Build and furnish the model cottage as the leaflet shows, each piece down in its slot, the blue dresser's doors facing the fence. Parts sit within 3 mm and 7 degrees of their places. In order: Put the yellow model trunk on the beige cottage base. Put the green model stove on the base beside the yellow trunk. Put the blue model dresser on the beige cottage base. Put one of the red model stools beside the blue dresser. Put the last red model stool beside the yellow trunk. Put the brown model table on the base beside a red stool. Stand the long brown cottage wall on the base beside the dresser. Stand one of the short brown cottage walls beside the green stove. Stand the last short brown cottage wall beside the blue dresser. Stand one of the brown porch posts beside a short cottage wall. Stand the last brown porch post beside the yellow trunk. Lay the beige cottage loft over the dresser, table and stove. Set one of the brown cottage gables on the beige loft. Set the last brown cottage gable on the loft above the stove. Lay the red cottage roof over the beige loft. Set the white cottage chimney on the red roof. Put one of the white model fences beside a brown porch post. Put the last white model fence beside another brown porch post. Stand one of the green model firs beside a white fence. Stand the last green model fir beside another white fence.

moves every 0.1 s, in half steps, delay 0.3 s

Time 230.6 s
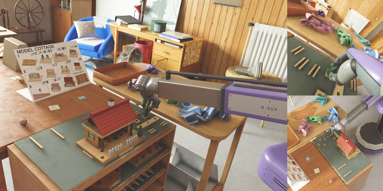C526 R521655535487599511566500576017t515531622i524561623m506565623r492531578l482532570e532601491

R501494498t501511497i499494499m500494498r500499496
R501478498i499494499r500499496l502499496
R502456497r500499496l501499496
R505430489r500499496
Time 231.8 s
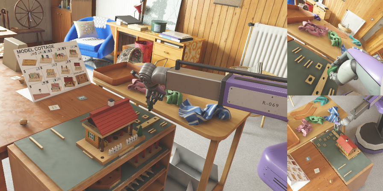C526 R524634515487598512568500574014t515533621i523561623m506564622r492528568l484530559e535583475

R473506374498512499500
R462506379498512499500i499494499r500500497
R451506381497512501500
R440504386497512501500
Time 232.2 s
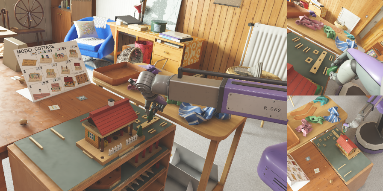C526 R522635490488598513572499569014t515533621i523561622m506564622r492528565l483531557e534584453

R430504393498512499500
R421504399498512499500
R411506404497510501500
R405506412499508502500
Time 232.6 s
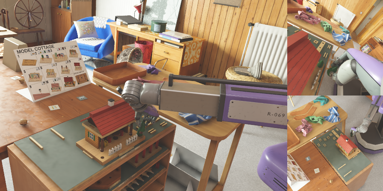C526 R511636467489598514577499563014t515533621i523561623m506564622r492528564l483531557e524584435

R402506420499508502500
R405514430
R417524445
R441540474
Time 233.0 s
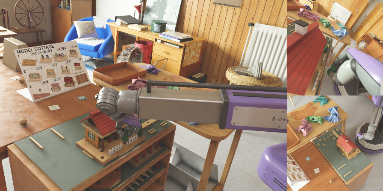C526 R494637449490598515582499558014t515533621i523561623m506564622r492528564l483531557e506586420

R460548499499500502500
R476544517
R484530520
R491514513
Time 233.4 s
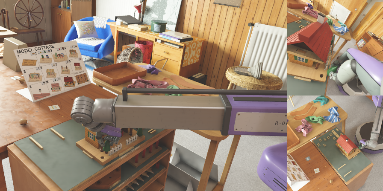C526 R479643440491598515583499556014t515533621i523561623m506564622r492528564l483531557e489590412

R497504505
R502500501500500500500
hold
Rt500512496r499501499
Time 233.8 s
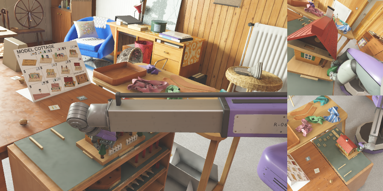C526 R475649443490598515583500556014t515533621i523561623m506564622r492528564l483531557e485596414

hold
hold
hold
hold
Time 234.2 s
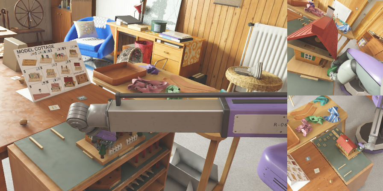C526 R475649443490598515583500556014t515533621i523561623m506564622r492529564l483531557e485596415

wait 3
R500500500499500497500
R500502500499500494500
R500506500499500494500
R502506501
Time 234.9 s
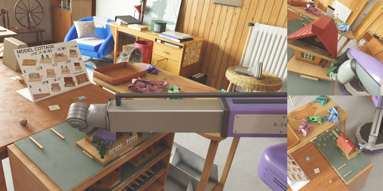C526 R475649443490598515583500556014t514533622i523561623m506564622r492529564l483531557e485596415

R503506499
R503508499
R503510499
R502512501
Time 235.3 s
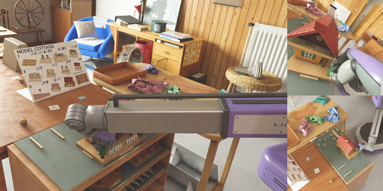C526 R475650443494599514583497556014t514533622i523561623m507564622r492529564l483531557e483598415

R502508501
hold
hold
hold
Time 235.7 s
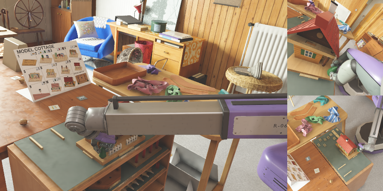C526 R476653443494599514583497556014t514533622i523561623m506564622r492529564l483531557e483600415

hold
Rt501506498i500498499m500496499r500500499
Rt500499500i500499500m500499500r500500501
Ri500501500m500501500r499500500
Rr500500499
Rt500499500i500501500m500501500r500500499
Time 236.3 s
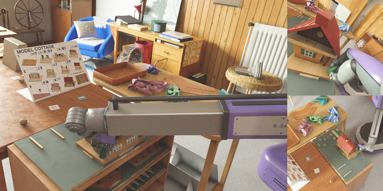C526 R476653443494599514583497556015t514532622i524561623m507564622r492529564l483531557e483600415

Ri500501500m500501500
Rt500497500i500503500m500504500
Rt500497500
Ri500503500m500502500r500500502l500500502
Ri500503500r500500503l500500507
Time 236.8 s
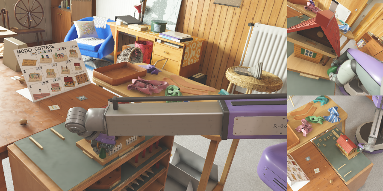C526 R475653443494599514583497556019t514530622i524563623m507566623r492529565l483531557e483600415

Rt501500500m500499500r499501509l500500505
Rm500499500l500501509
Rl500501505
Rr500501503l500502504
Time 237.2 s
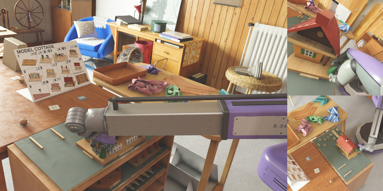C526 R475653443494599514583497556025t514528622i524567623m507569622r492529567l482531560e483600415

R501486498r500501503l500501502
R503468495r500501503l500501502
R512450486l500500502
R525438471l500500504
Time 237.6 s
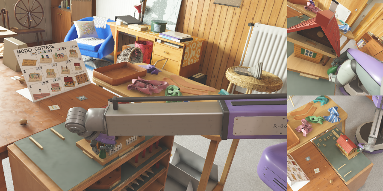C526 R475653443494599514583497556025t515528622i524568623m507568622r491530575l482532566e483600415

R526426469498498499500l500500503
R516410480495494497500l500500501
R506404495492488494500l500500501
R502408501487484494500
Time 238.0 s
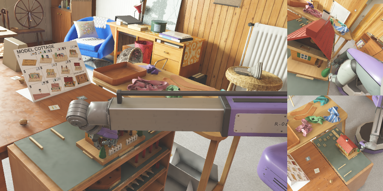C526 R478643439493599514583498556025t515528622i524568623m507568622r491531578l482532569e485593412

R501420503486482493500
R501428503488484492500
R501444503492486494500
R502460501493490495500
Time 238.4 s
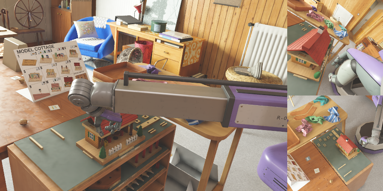C526 R479625438496600507577499563025t515528622i524568623m507568622r491531578l482532570e488577411

R502476501495494497500
R502490501
R502496501
hold
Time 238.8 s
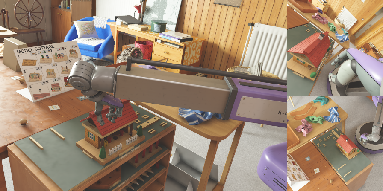C526 R479615438500600501571500570025t515528622i524568623m507568622r491531578l482532570e488566413

hold
hold
hold
hold
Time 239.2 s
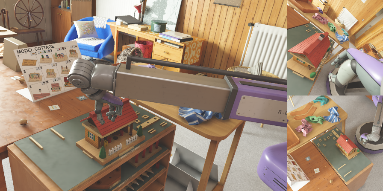C526 R479614438500600500571500570025t515528622i524568623m507568622r491531578l482532570e488565413

hold
hold
hold
hold
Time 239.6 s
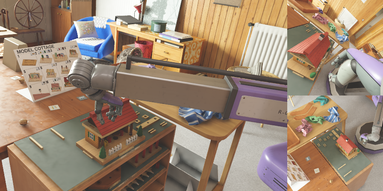C526 R479614438500600500571500570025t515528622i524568623m507568622r491531578l482532570e488565413

done
